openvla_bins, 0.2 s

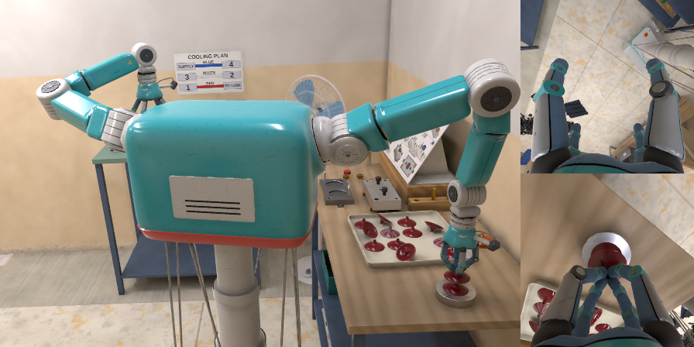R 512 245 1239, 5 93 36, -98 -3 21, 4, tips 0 -9 121, 10 0 121, 0 9 121, -7 0 121. L -351 -171 1561, 5 93 37, 98 4 -21, 126, tips 0 73 123, 73 0 123, 0 -73 123, -73 0 123. Base. Camera 796, -5 -93 -37

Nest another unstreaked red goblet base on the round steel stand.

128 130 129 128 128 128 0 128 128 128 128 128 128 128 128 128 128 128 128 128 128 128 128 128 128 255 128 128 128 128 128 128 128 128 128 128 128 128 128 128 128
